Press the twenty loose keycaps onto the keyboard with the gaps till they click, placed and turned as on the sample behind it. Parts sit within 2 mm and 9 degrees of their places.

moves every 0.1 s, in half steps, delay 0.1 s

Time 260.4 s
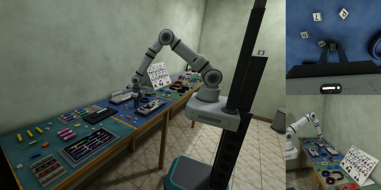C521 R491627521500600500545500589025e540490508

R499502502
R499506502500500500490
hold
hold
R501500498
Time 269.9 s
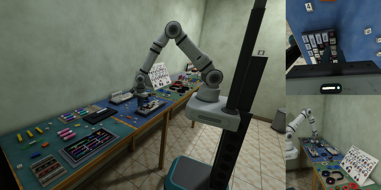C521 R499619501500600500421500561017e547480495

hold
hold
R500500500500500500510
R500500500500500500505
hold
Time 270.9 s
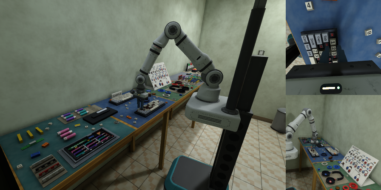C521 R499620500500600500420500561022e546481495

hold
hold
hold
R500502500
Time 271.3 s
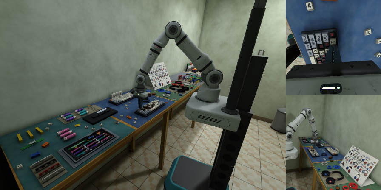C521 R499619500500600500420500561002e547480495

R500508500
R500514500
R500516500
R502518501
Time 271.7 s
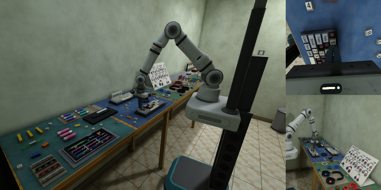C521 R499620500500600500420500561002e546481495

R502520501
R502522501
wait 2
R500502500498504499523
R496480502498510499500
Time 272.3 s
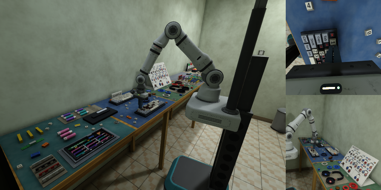C521 R499620500499600500421499561002e546481495

R478458510500534500500
R459448517503560500500
R436464524501578498500
R418486530500586500500
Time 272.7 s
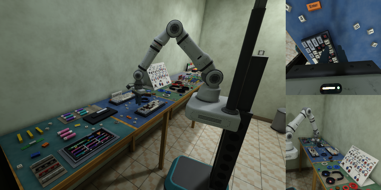C521 R493612503500600500443500582025e548479495

R413500533500588500500
R417506531500588500500
R430518526500586500500
R445530521502580501500
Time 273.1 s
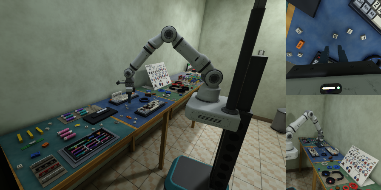C521 R476612510500600500504500600025e542486499

R468534512502558501500
R489530504500532500500
R500518500
hold
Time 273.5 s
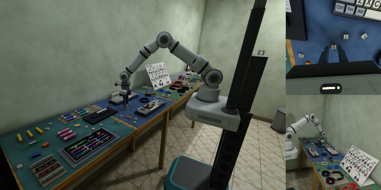C521 R470619512501600500539500592025e536495501

hold
hold
hold
R510516495
R518534492
